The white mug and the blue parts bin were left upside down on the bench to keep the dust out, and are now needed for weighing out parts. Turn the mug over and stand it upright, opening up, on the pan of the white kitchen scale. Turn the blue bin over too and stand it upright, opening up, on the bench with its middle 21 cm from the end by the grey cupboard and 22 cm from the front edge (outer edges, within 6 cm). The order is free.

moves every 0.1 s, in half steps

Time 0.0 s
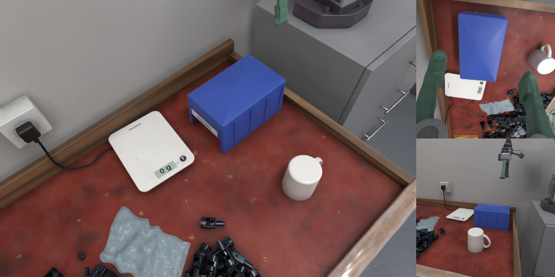C556 R521599395500600499553499415100

hold
R502510484498498500500
R506524456492496501500
R513538433483496506500
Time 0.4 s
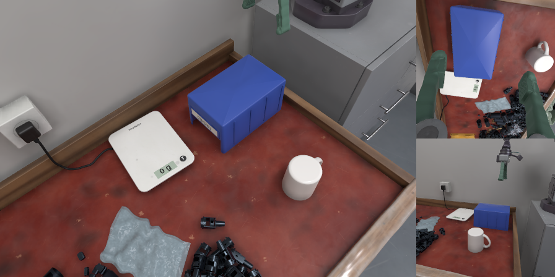C556 R522603389499600495554496416100

R522550418473498511500
R531558411468500515500
R535560411470498519500
R541560412474496524500
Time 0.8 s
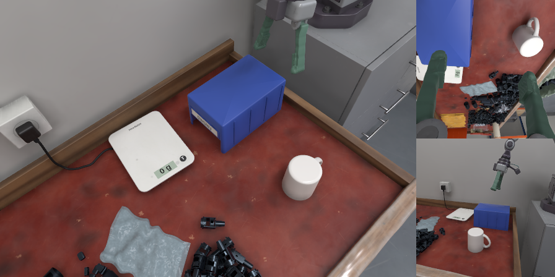C556 R528615371487596475557487419100

R543562414477494528500
R542560416481492532500
R542558420481492534500
R539556427481492534500
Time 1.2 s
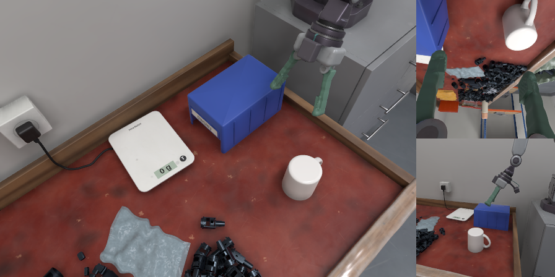C556 R537629354466586461564491423100

R535554433483492534500
R532550439483494534500
R528548444481496534500
R523544450479496534500
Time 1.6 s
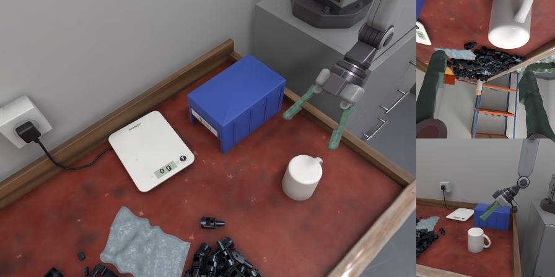C556 R543640341447569450568499427100

R521542452479498532500
R518542456482498524500
R516540461485498515500
R511528473489498507500
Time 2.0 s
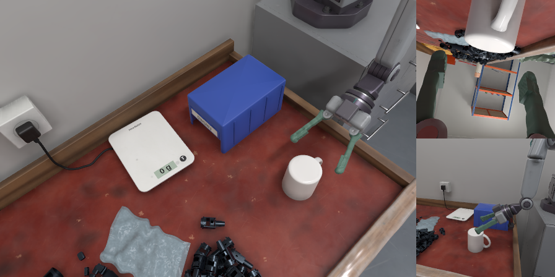C556 R547648332438553442569501427100

hold
R500502498498500500500
R500500500
hold
R494514501
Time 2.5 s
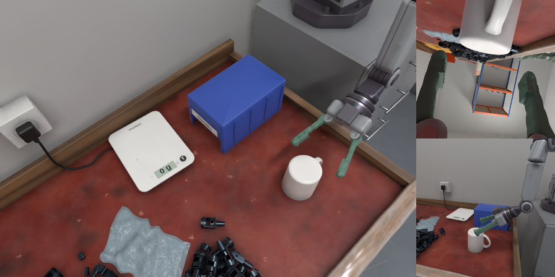C556 R547649332438551441569500427100

R484538502
R478566498
R481584490
R485580486
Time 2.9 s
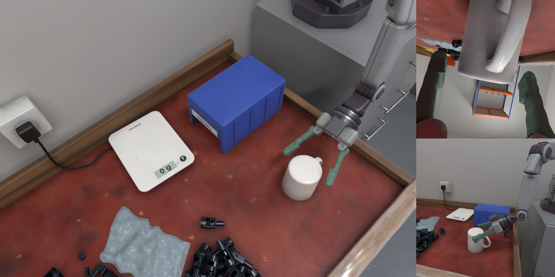C556 R543662331438551441569500427100

R489560489
R494534495
hold
R500502498
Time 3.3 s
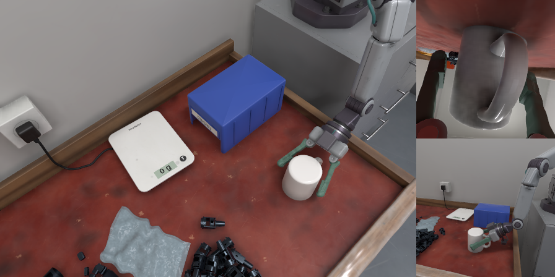C556 R541670330438551441569500427100

R500500498500498500460
R500500500500500500460
R500500500500500500460
R502500500500500500460
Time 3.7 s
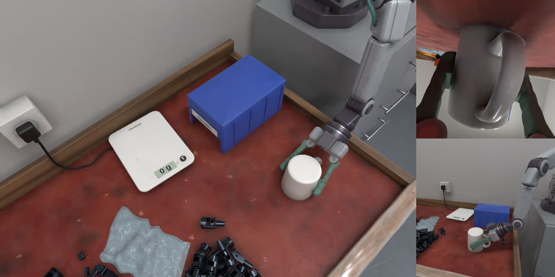C556 R541670330438551441569500427079

R500500500500500500490
R500500500500500500490
R500500500500500500490
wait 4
R500482502505500492500
R501466506510502485500
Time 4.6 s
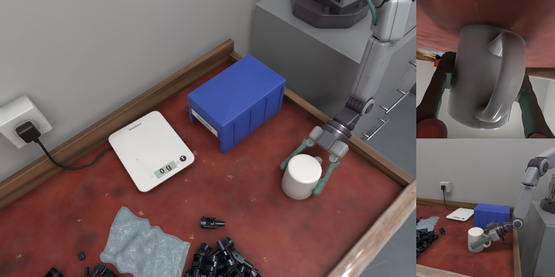C556 R542669330439554442569499428079

R501464508510506475500
R501472512511510469500
R501478512511512465500
R503482514509512465500
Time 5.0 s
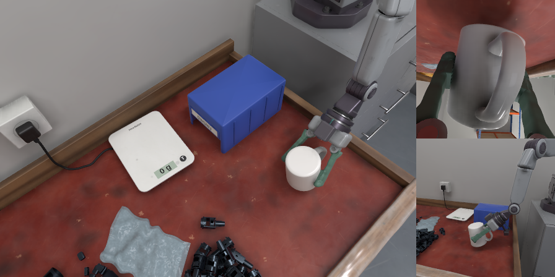C556 R542663332450570450563490423079

R502484516507512465500
R502486518509514465500
R502488518509514465500
R502490518509514467500
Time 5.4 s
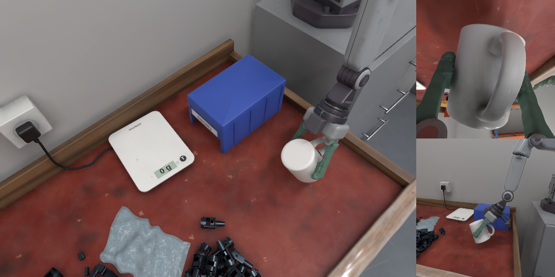C556 R543661336466585459551480416079

R502492522509516467500
R502492522509516467500
R502494520509514469500
R502498516509512475500
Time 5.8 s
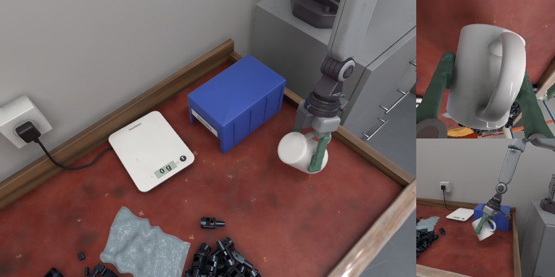C556 R543659340484593468535475410079

R501498512506510482500
R501498508503506488500
R501498506503504490500
R501498506503504490500
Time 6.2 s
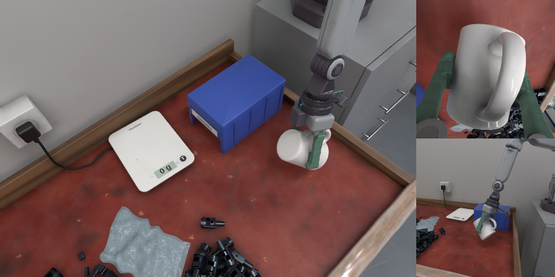C556 R544659342493596471527474407079

R501498512506510482500
R502500520509514473500
R504502522511516469500
R504502524513516469500
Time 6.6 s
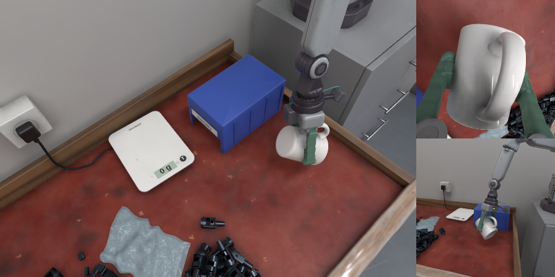C556 R545660346508597477514476404079

R502502522515516467500
R502504522515516467500
R502506522515514467500
R504508520515514467500
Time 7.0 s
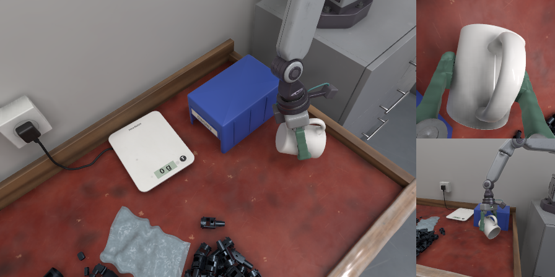C556 R545661350530594485497485401079

R504510518515514469500
R502510516515512469500
R501512512512508475500
R501514508510504483500
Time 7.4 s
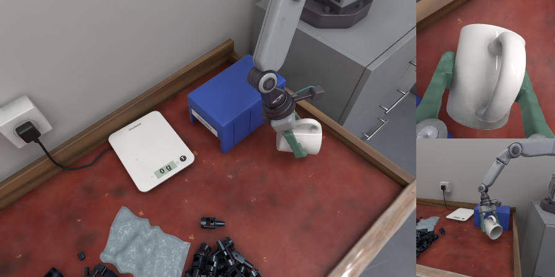C556 R546663354550586491487497401079

R502510504505502492500
R500502502
R500498500500500500500
hold
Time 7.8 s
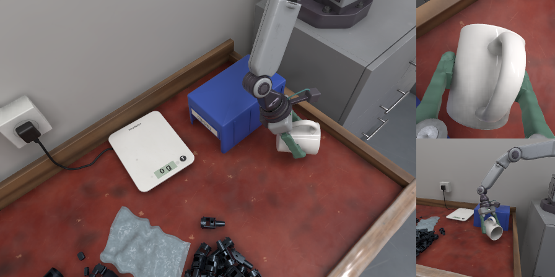C556 R546665354553585492486500401079

hold
R500516500
R498534500500500502500
R500534500
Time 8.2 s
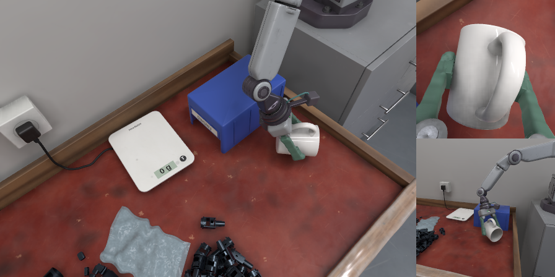C556 R546668354553585493486500401079

R500526500
R498520500
R498514500500500502500
R498508498
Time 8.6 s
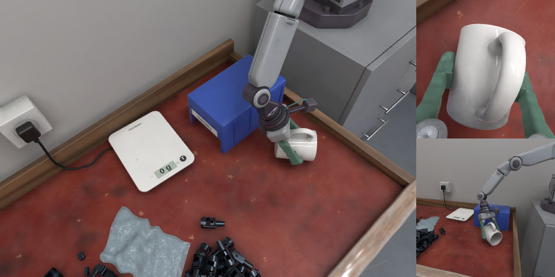C556 R546673354552585492486500401079

hold
R500502500
hold
hold
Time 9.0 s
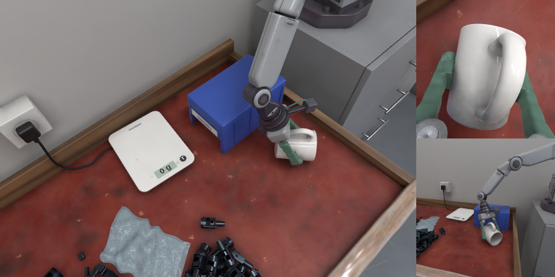C556 R546673354552585493486500401079

R500498500
hold
hold
hold
R500500500500500500511
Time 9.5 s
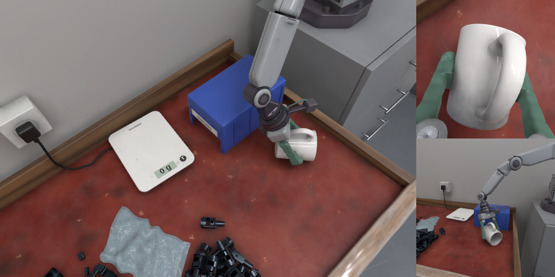C556 R546673354552585492486500401079

hold
hold
hold
hold
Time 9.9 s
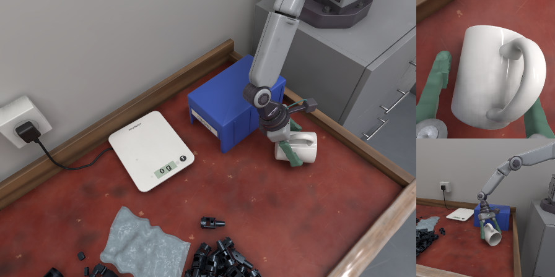C556 R546673354552585492486500401090

R500500500501500506500
R500498500502500516500
R500498498503500526500
R500498498505500533500
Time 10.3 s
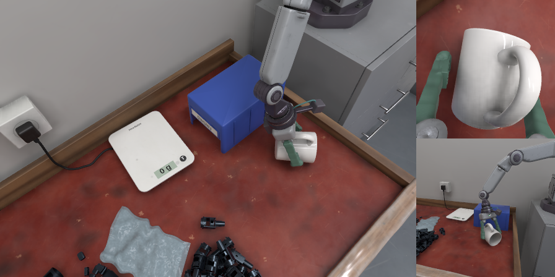C556 R546673354539592494486500401090

R500496500504500537500
R500496500504500537500
R500496500504500537500
R502496500506500537500
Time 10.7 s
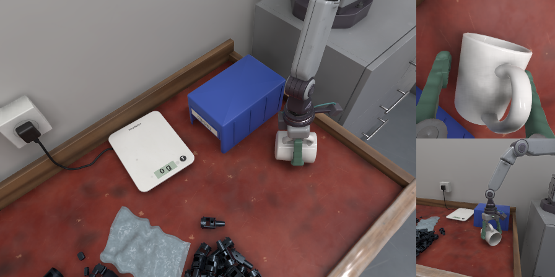C556 R546672355512599498486500401090

R502496500504500537500
R500496500505500535500
R500496498505500533500
R500498498505500533500
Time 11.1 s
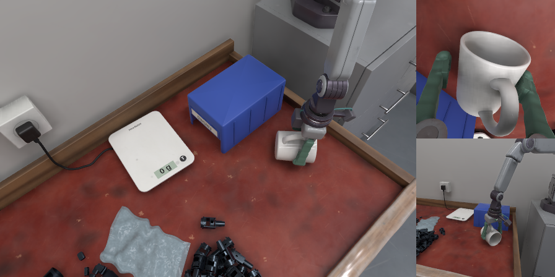C556 R547671354488599502486500401090

R500498500503502534500
R500498500502502536500
R500498498504500539500
R498498496504500539500
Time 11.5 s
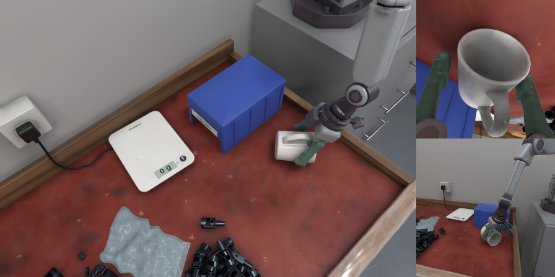C556 R547671354462592506486500401090

R498498498504500537500
R498498498502500536500
R500500498503500530500
R500502500502500522500
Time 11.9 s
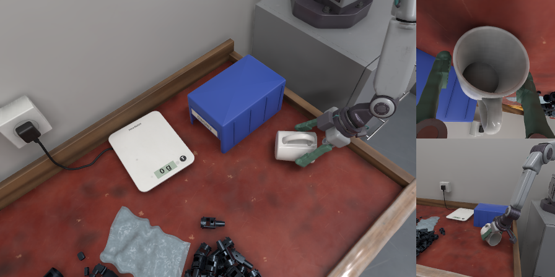C556 R547671354441580509486500401090

R500502500501500512500
hold
hold
R500500500500500500460
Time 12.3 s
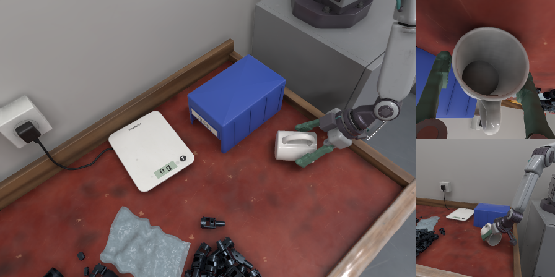C556 R547671354438578509486500401090

R500500500500500500460
R500500500500500500460
R500502502500500500460
R500500502500500500490
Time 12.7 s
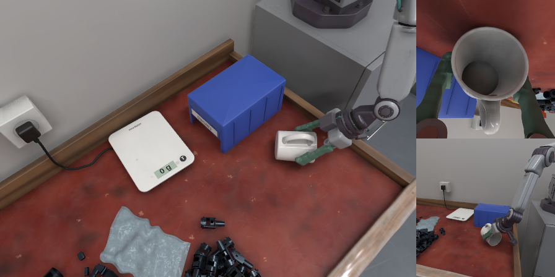C556 R547671354438578508486500401078

R500500500500500500490
R500500500500500500490
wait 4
R478492482492506499500
R455482465484514498500
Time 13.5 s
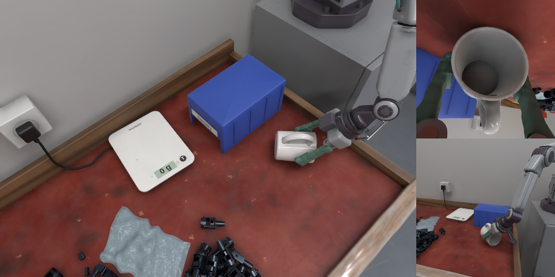C556 R545671353438578508484498401078

R440474456478520496500
R438472456475524493500
R439474462473526491500
R445478470473526489500
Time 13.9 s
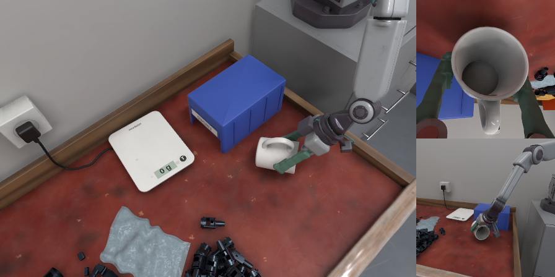C556 R532666344443582504467482408078

R446482475473526487500
R448484477475526488500
R448484481475526488500
R447484483475524490500
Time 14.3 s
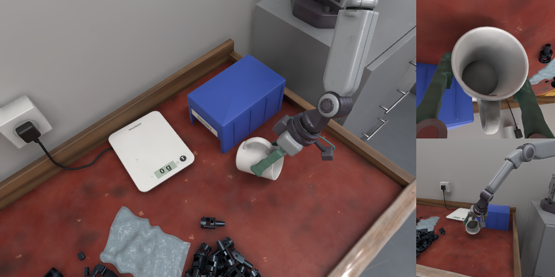C556 R521662339452588498447469421078

R445484485475524490500
R445484487473526489500
R445486489473526489500
R444488493475526490500
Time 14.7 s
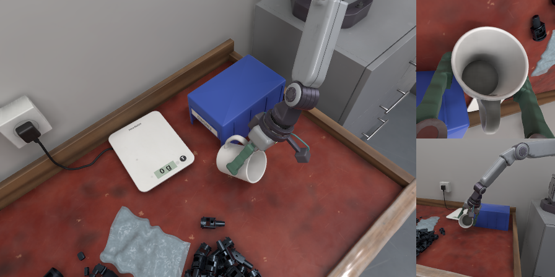C556 R509659336458590489430460440078

R442488494475526490500
R442488496473526489500
R442488498473526491500
R442488500475526491500
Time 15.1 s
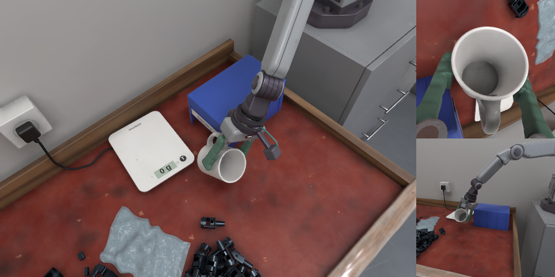C556 R496657336462590478417457464078

R441488504475526491500
R441490506473526491500
R443490508473528491500
R443492510475528493500
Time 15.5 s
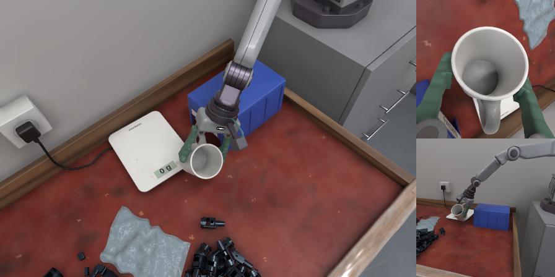C556 R483655337463587468410458491078

R443492512475526493500
R444494515475526493500
R444494517475528493500
R446494519474528495500
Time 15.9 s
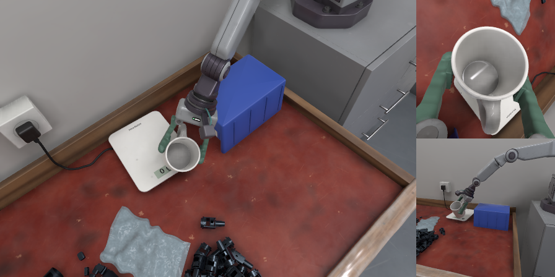C556 R471654340459582460409463518078

R448494521474528495500
R450496521474528495500
R451496523474528495500
R457498524476528496500
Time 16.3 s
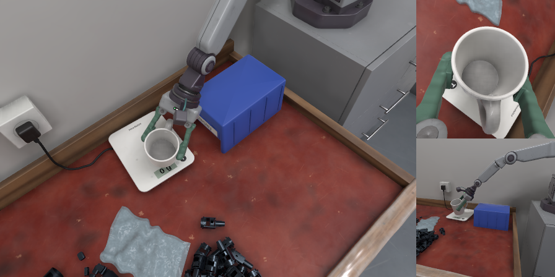C556 R460653345452575453414472543078

R468498519482520496500
R481498510490512499500
R487498509494508499500
R489498509494508499500
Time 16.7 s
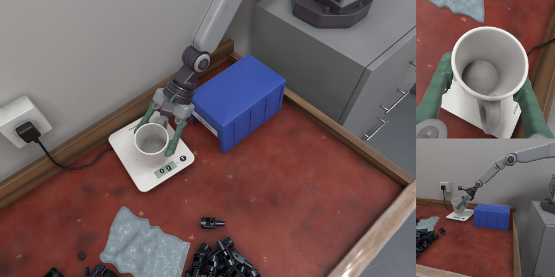C556 R455653348448571452420478555078

R483498514490514499500
R476500522484520498500
R473502528480526496500
R475502530478530496500
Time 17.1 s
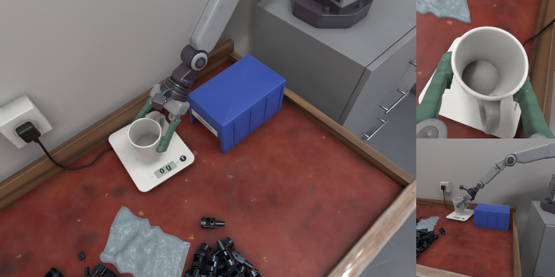C556 R450653353442567453428487568078

R479502530478532496500
R485504531482532496500
R495504532489524493500
R505506531497516492500
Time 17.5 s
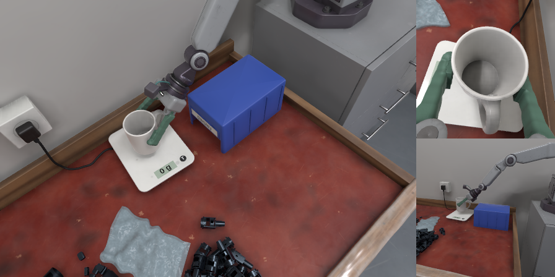C556 R447654360435563458445499583078

R506504519
hold
R502498500500500500500
hold
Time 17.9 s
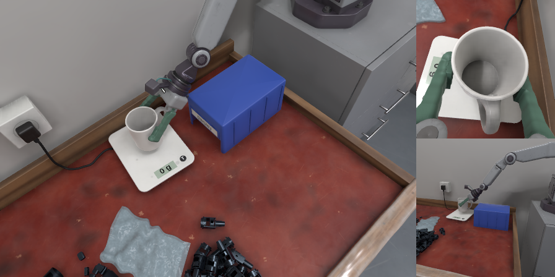C556 R448655362435564460448500585078

hold
R500520500498500500500
R500538500
R500536500498500500500
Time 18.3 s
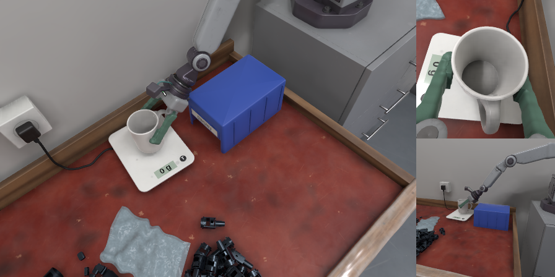C556 R448659362435564460448501585078

R498522500498500500500
R500510500
hold
R502502500
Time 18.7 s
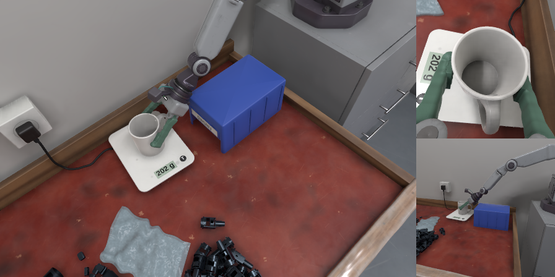C556 R448662362435564459448501585078

hold
R500504500500500498522
hold
R500502500
